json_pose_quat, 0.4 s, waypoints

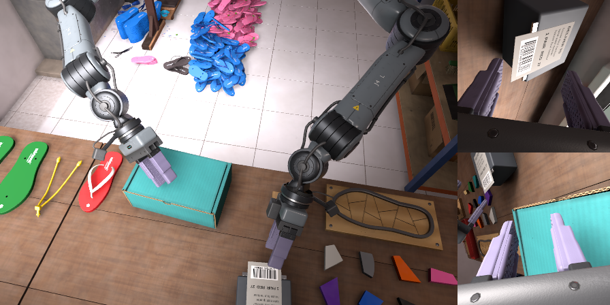R 648 31 162, 34 69 -64, 4 -69 -72, 38. L 721 324 124, 71 -8 -69, 70 19 69, 67. Base. Camera 940 298 804, -53 -19 -83, -33 94 0
{"right": {"position": [0.648, 0.031, 0.162], "rotation": [0.388, -0.905, 0.049, -0.167], "gripper": 0.038}, "left": {"position": [0.721, 0.324, 0.124], "rotation": [0.322, 0.599, 0.699, 0.221], "gripper": 0.067}, "base": [0.000, 0.000, 0.000]}

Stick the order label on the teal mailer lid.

{"right": {"position": [0.649, 0.031, 0.162]}, "left": {"position": [0.748, 0.320, 0.096], "rotation": [0.324, 0.602, 0.697, 0.219]}}
